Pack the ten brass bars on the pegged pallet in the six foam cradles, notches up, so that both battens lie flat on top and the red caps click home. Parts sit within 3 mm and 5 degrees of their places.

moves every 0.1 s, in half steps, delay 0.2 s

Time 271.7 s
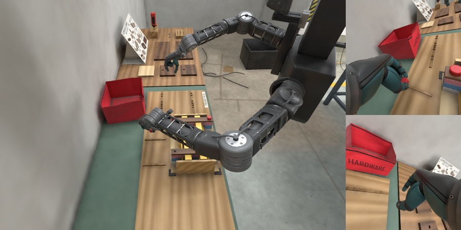C544 R502681535501600500409501541021t515522624i515572625m506544574r490540566e608618559 L476697427512598514568502427013t514467624i523440626m506439625r490457556e550632345

L545480442499538497500
L547480443499538497500
L547480443501538498500
L547480443501538498500
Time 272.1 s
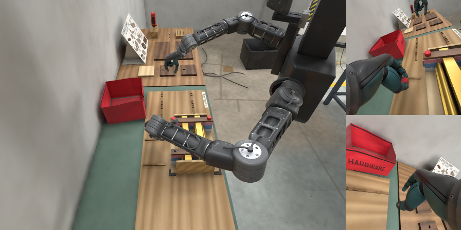C544 R502681535501600500409501541021t515522624i515572625m506544574r490540566e608618559 L485694416515598510548501412013t514467624i523440626m506439625r490457556e559634337

L547480443499538497500
L547482443499538497500
L547484443499538497500
L538492450498530499500
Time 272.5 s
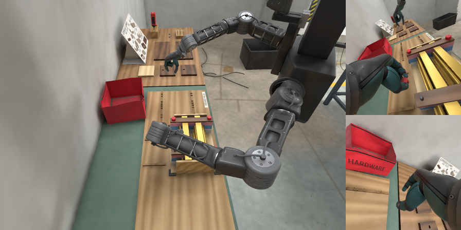C544 R502681535501600500409501541021t515522624i515572625m506544574r490540566e608618559 L496689402517598505518501402013t514467624i523440626m506439625r490457556e566635332

L525504467
L512510485499504497500
L504506495
hold
